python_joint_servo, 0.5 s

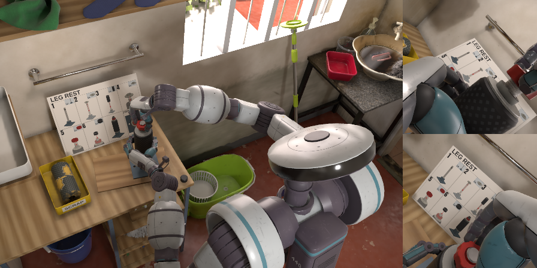R joints 77 12 -63 94 36 -90 53, 726 153 1109, 0 1 -100, 97 23 0, 42, tips 21 24 153, 30 86 155, 6 87 155. L joints 16 19 -20 111 -33 -39 135, 727 150 995, 83 -54 -15, -55 -84 1, 70, tips 28 -10 153, 32 -100 155, 7 -102 154. Torso joints 549. Base. Camera -284 594 2348, 52 -39 -76, -52 -85 8
right.servo_j([1.350, 0.214, -1.102, 1.647, 0.625, -1.565, 0.919])
right.gripper.move(0.042)
right.move_thumb(0.021, 0.024, 0.153)
right.move_index(0.030, 0.086, 0.155)
right.move_middle(0.006, 0.087, 0.155)
left.servo_j([0.273, 0.333, -0.356, 1.941, -0.572, -0.679, 2.360])
left.gripper.move(0.070)
left.move_thumb(0.028, -0.010, 0.153)
left.move_index(0.032, -0.100, 0.155)
left.move_middle(0.007, -0.102, 0.154)
torso.move(0.549)
base.move(0.000, 0.000, 0.000)

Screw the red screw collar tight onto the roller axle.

right.servo_j([1.352, 0.213, -1.102, 1.644, 0.624, -1.564, 0.918])
right.gripper.move(0.061)
right.move_thumb(0.021, 0.014, 0.153)
right.move_index(0.030, 0.099, 0.155)
right.move_middle(0.006, 0.098, 0.155)
left.servo_j([0.272, 0.333, -0.356, 1.933, -0.569, -0.681, 2.360])
left.gripper.move(0.055)
left.move_thumb(0.024, -0.049, 0.147)
left.move_index(0.029, -0.075, 0.150)
left.move_middle(0.007, -0.088, 0.152)
torso.move(0.547)
